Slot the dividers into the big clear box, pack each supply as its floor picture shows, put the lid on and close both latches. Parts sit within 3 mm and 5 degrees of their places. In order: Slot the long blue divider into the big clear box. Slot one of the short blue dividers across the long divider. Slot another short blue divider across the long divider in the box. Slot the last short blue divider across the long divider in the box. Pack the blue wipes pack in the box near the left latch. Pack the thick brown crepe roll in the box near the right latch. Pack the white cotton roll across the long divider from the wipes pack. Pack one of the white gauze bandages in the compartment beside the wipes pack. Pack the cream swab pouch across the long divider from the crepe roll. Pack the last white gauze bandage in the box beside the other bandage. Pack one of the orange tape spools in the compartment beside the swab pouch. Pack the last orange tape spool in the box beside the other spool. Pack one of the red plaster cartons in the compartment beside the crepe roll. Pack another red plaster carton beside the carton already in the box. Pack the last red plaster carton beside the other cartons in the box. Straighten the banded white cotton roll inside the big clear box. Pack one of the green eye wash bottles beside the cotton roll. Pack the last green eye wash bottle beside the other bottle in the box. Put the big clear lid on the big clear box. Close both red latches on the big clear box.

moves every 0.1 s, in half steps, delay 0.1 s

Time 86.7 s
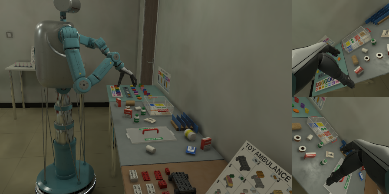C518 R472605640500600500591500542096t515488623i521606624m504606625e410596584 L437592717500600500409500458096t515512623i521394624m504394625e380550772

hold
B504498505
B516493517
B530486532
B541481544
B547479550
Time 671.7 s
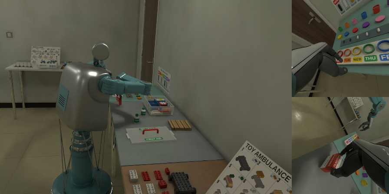C518 R453653728518598510454500589035t515512624i515581626m507544569e507609648 L408650847500600500433500426012t515472624i515434626m506457574e355610769

R584460450500506500500
R590468446500506500500i500494499m500500498
R592474444498506499500e545480416
R592478444498506499500e539480414
R592480444500506500500
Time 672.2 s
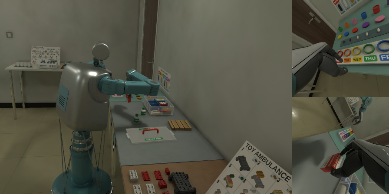C518 R479642713519598509459500591035t515512624i515581625m507544566e520604627 L408650847500600500433500426012t515472624i515434626m506457574e355610769

R595484443500506500500
R595486443498506499500
R593488443498506499500
R595488443498508499500
R595490443500508500500
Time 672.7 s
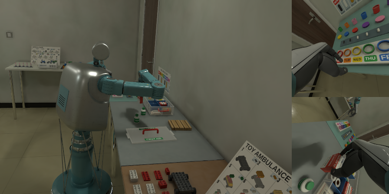C518 R502639699520598508463500593035t515512624i515581625m507544566e524604604 L408650847500600500433500426012t515472624i515434626m506457574e355610769

R595490443500506500500
R595492443500506500500e496492435
R594494445498506499500e494490441
R595494443498506499500
R593494443500506500500
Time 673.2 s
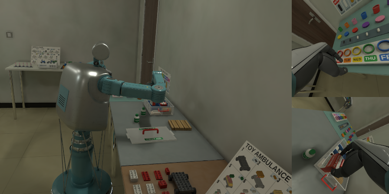C518 R527637684520598507469500595035t515512624i515581625m507544566e523602587 L408650847500600500433500426012t515472624i515434626m506457574e355610769

R595496443500508500500
R595496443499508497500
R595496443499506497500
R595496443500506500500
R592498444500506500500
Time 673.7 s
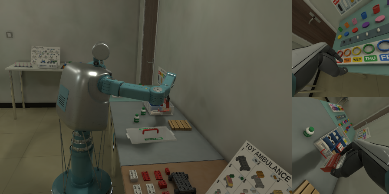C518 R553635668520598506475500597035t515512624i515581625m507544566e522603580 L408650847500600500433500426012t515472624i515434626m506457574e355610769

R585498448498506499500e500490500
R566498459498506499500
R547498473
R523500487
R508500496
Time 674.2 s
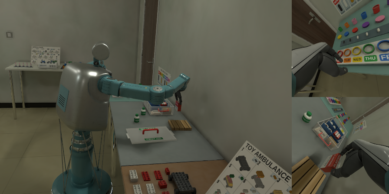C518 R570635658520598505479500598035t515512624i515581625m507544566e522602581 L408650847500600500433500426012t515472624i515434626m506457574e355610769

hold
hold
B500501500
B503507500
B507517500
B512528500
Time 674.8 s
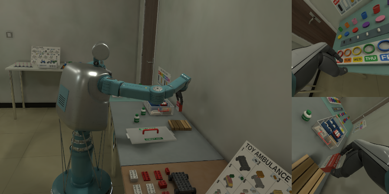C518 R570635660521598505479500598035t515512624i515581625m507544566e521602585 L407649850500600500433501426012t515472624i515434626m506457574e354610773

B517538500
B521547500
B523553500
B524556500
B525557500
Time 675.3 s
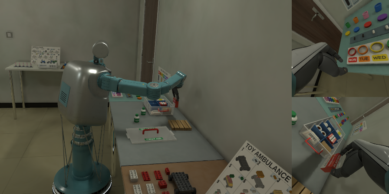C518 R565635685521598504479500598035t515512624i515581625m507544566e515602613 L402650875500600500433500426012t515472624i515434626m506457574e348610800

B524556500
B522551500
B519544501
B516536501
B511526500
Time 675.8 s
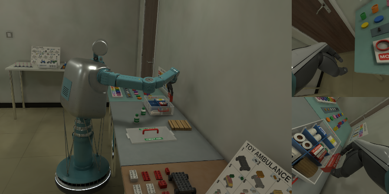C518 R558635716521598504479500598035t515512624i515581625m507544566e509602642 L395650905500600500433500426012t515472624i515434626m506457574e342610829

B506515500
hold
hold
hold
hold
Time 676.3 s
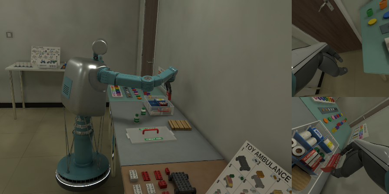C518 R557635721521598504479500598035t515512624i515581625m507544566e508602645 L394650911500600500433500426012t515472624i515434626m506457574e341610833

hold
hold
hold
R498516499498502499500
R497532497
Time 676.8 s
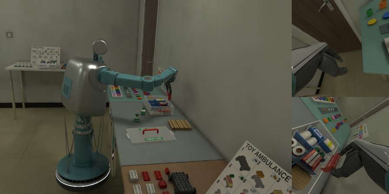C518 R557636721521598504479501598035t515512624i515581625m507544566e508602645 L394650911500600500433500426012t515472624i515434626m506457574e341610833

R499544497498502499500
R500546500
R500548500
R500546500
R500546500
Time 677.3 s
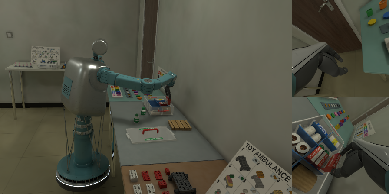C518 R556648721521598503480502598035t515512624i515581625m507544566e508607644 L394650911500600500433500426012t515472624i515434626m506457574e341610833

R500546500
R500540500
R500532500
R500526500
R500520500
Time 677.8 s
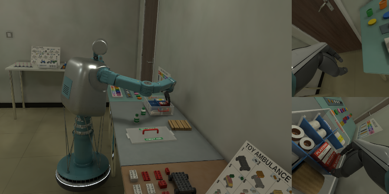C518 R557658721521598503480502598035t515512624i515581625m507544566e507611644 L394650911500600500433500426012t515472624i515434626m506457574e341610833

hold
hold
hold
R500500500
hold
R501500498
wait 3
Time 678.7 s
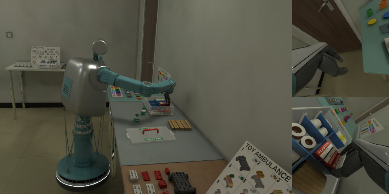C518 R557660721521598503480502598035t515512624i515581625m507544566e507612644 L394650911500600500433500426012t515472624i515434626m506457574e341610833

Rt500503500i500498500
Rt500499500i500499500
Ri500501500
Rt500498500i500502500
Rt500498500i500503500
Rt500497500i500503500
Rt500497500i500503500m500500501
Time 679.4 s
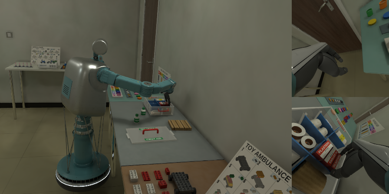C518 R557660721521598503480502598041t515508624i515585625m507544566e507612644 L394650911500600500433500426012t515472624i515434626m506457574e341610833

Rm500500504
Rt500499500m500500506
Rm500500506
R500496500
R500486500m500500502
R500474500
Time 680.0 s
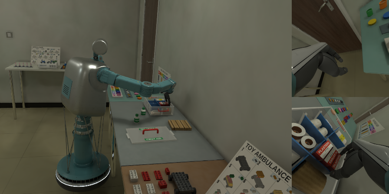C518 R557659721521598503480502598043t515507624i515586625m507544573e507611644 L394650911500600500433500426012t515472624i515434626m506457574e341610833

R500462500m500500501e503478499
R500460500
R500466500
R500480500
hold
